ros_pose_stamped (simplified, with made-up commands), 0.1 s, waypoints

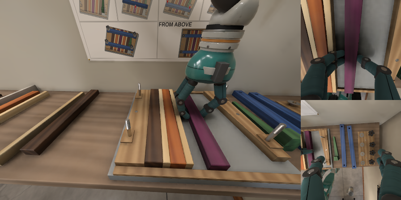R 435 -354 254, 25 3 -97, 10 -99 0, 126, tips 0 -75 146, 12 74 147, -12 74 147. L 415 -71 41, 1 2 -100, 10 -99 -2, 28, tips 0 23 145, 12 -22 146, -12 -22 147. Base. Head 9 33. Camera 196 13 211, 83 13 -55, 15 -99 0
right_pose: {position: {x: 0.4347, y: -0.3542, z: 0.2542}, orientation: {x: -0.990, y: -0.050, z: -0.129, w: 0.008}}
right_gripper: {position: 0.1261}
right_thumb: {thumb_x: 0.0000, thumb_y: -0.0750, thumb_z: 0.1455}
right_index: {index_x: 0.0115, index_y: 0.0737, index_z: 0.1467}
right_middle: {middle_x: -0.0115, middle_y: 0.0737, middle_z: 0.1467}
left_pose: {position: {x: 0.4149, y: -0.0712, z: 0.0409}, orientation: {x: -0.999, y: -0.051, z: -0.004, w: 0.009}}
left_gripper: {position: 0.0280}
left_thumb: {thumb_x: 0.0000, thumb_y: 0.0226, thumb_z: 0.1454}
left_index: {index_x: 0.0115, index_y: -0.0225, index_z: 0.1464}
left_middle: {middle_x: -0.0115, middle_y: -0.0223, middle_z: 0.1468}
base: {forward: 0.0000, left: 0.0000, turn_left: 0.000}
head: {pan: 0.150, tilt: 0.580}

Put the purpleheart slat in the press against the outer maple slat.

right_pose: {position: {x: 0.4343, y: -0.3539, z: 0.2534}, orientation: {x: -0.990, y: -0.050, z: -0.129, w: 0.013}}
right_thumb: {thumb_x: 0.0000, thumb_y: -0.0749, thumb_z: 0.1456}
right_index: {index_x: 0.0115, index_y: 0.0736, index_z: 0.1468}
right_middle: {middle_x: -0.0115, middle_y: 0.0736, middle_z: 0.1468}
left_pose: {position: {x: 0.4160, y: -0.0713, z: 0.0408}, orientation: {x: -0.999, y: -0.051, z: -0.004, w: 0.009}}
left_gripper: {position: 0.0331}
left_thumb: {thumb_x: 0.0000, thumb_y: 0.0238, thumb_z: 0.1453}
left_index: {index_x: 0.0115, index_y: -0.0254, index_z: 0.1463}
left_middle: {middle_x: -0.0115, middle_y: -0.0252, middle_z: 0.1467}
base: {forward: 0.0001, left: 0.0002, turn_left: 0.000}
head: {pan: 0.138, tilt: 0.562}
